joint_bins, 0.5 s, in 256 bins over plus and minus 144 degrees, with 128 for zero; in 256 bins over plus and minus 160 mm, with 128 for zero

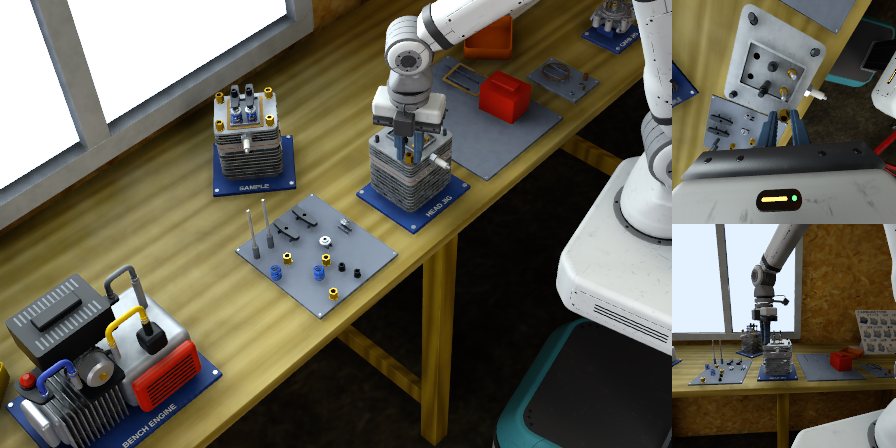R joints -29 12 115 0 53 101, 444 213 147, 0 0 -100, -95 -30 0, 18. Torso joints 464. Base. Camera -150 1203 1247, 41 -53 -74, -83 -56 -6

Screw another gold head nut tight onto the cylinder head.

127 128 126 128 130 125 44 128 128 128 128
